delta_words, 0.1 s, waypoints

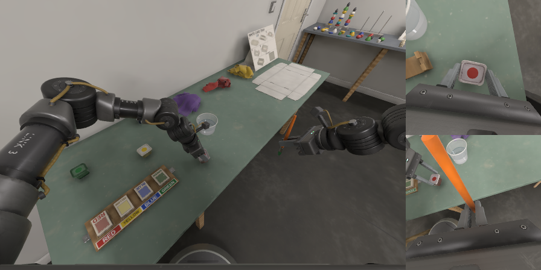R 302 442 361, -43 74 51, 77 0 64, 10. L 1 578 408, 40 91 14, 34 -1 -94, 59. Base. Head 0 48. Camera 641, 0 74 67, 100 0 0

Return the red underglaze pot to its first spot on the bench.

R left 1 tipaway 0 close 10 L left 3 up 19 away 1 tipaway 0 close 10 B500500500 E497500
